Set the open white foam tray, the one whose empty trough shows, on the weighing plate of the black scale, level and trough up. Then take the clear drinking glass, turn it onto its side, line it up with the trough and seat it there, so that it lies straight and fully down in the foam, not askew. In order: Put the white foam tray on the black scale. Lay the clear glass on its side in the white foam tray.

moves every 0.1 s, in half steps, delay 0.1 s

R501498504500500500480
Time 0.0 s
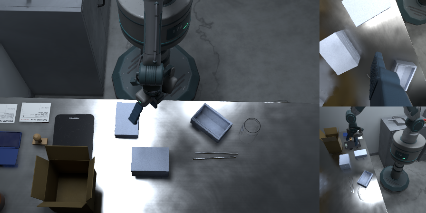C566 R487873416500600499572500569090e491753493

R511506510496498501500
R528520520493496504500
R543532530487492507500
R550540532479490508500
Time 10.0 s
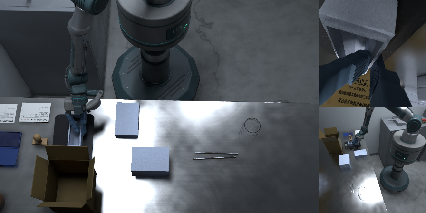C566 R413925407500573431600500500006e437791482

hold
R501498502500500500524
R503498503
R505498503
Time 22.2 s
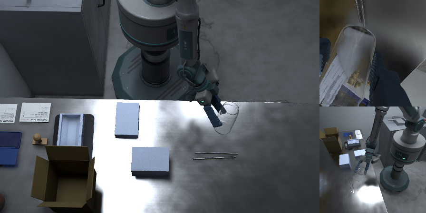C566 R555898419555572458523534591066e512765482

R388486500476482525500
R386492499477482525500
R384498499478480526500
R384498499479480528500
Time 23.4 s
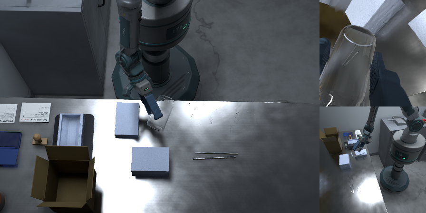C566 R484896419532577444457564563066e475759489

R395496501483480531500
R397496500485480531500
R399498500485482531500
R399496500486482533500
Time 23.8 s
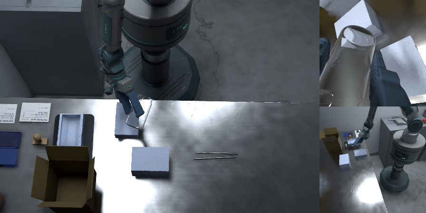C566 R462896419523576440435558549066e464760492

R401496501488482532500
R403496501488480532500
R405496500490480532500
R405496500490480532500
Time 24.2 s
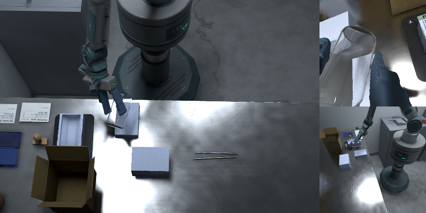C566 R441896419515575436417544533066e455762494

R407496502490482534500
R409496501490482534500
R411496501492482533500
R411496501494480533500
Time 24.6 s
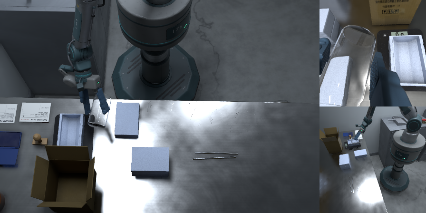C566 R419896418505574433404522517066e445766497

R413498500494480533500
R413500500494480533500
R415504500496484530500
R422508496496488524500
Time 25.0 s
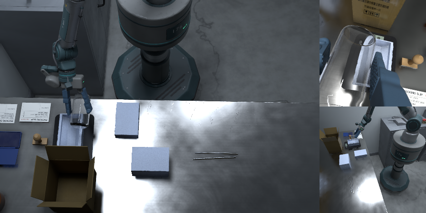C566 R403897418499572431400502503066e440769498

R440510493496494516500
R459512494498498509500
R481506497499502504500
R494500500
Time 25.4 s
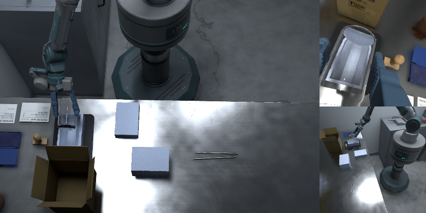C566 R392899417495571430400491499066e434774498

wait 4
R502496501
hold
hold
hold
R505498486
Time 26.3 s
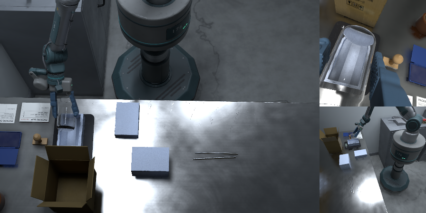C566 R391899416494571430400491500066e434775498

R506500469
R506506459
R504512462
R504516470
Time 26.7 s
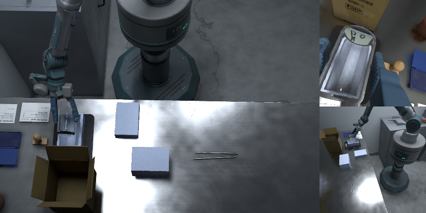C566 R392901410494571430400491500066e434777495

R503518481
R502522493
R500524500
R501532504
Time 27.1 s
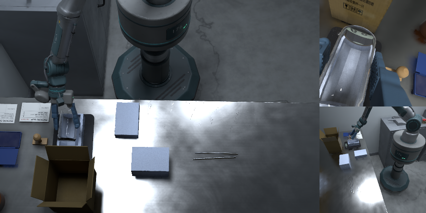C566 R392906406494571430400491500066e434782491

R501534504
R503536503
R501532502
R501518502
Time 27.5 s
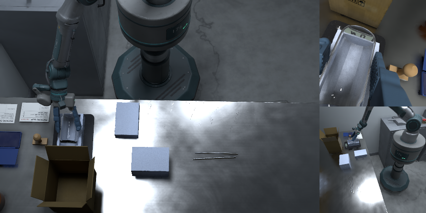C566 R392913406494571430400491500066e432787489

R501504502
hold
hold
hold
R501500504
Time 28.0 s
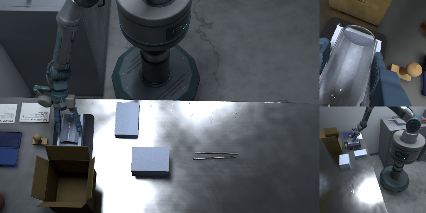C566 R392915406494571430400491500066e431789488

R501504504
R501506502
R501506502
R502506501
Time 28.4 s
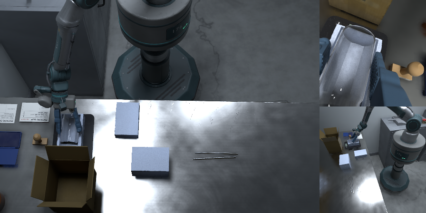C566 R392917406494571430400491500066e431790488

R501508504
R501496502
hold
hold
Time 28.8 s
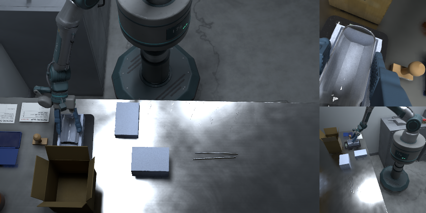C566 R392917406494571430400491500066e430791488

R503496503
hold
hold
hold
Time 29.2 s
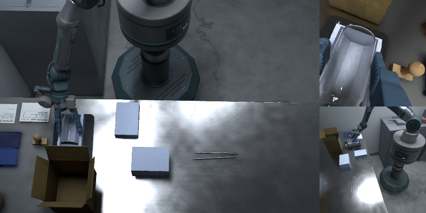C566 R392917406494571430400491500066e431791487

R501498502500498500512
hold
hold
hold
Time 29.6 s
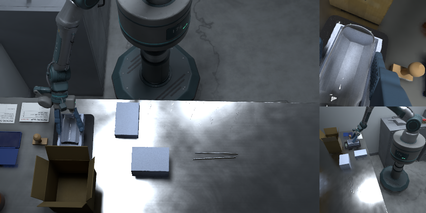C566 R392917406494571430400491499078e431791488

R501490504
R502474506
R501456510
R502442522
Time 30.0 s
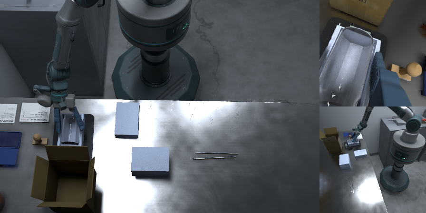C566 R393914406494571430400491499078e431789488

R502432532
R504432538
R504438538
R504450532
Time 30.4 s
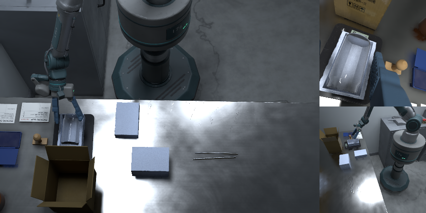C566 R393901413494571430400491499078e434778494

R502464524
R501482512
hold
hold
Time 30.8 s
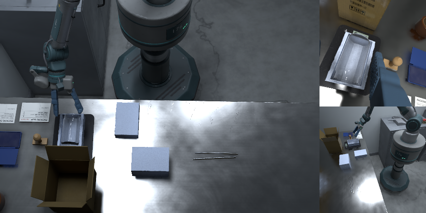C566 R393895416494571430400491499078e436772499

hold
hold
hold
hold
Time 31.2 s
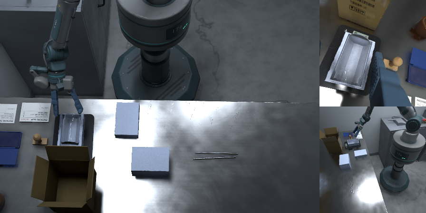C566 R393895416494571430400491499078e436772499

hold
hold
hold
hold
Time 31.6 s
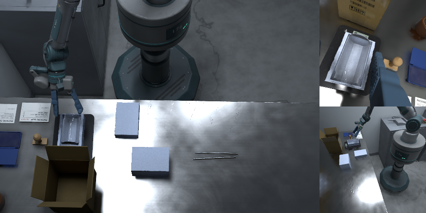C566 R393895416494571430400491499078e436772499

done
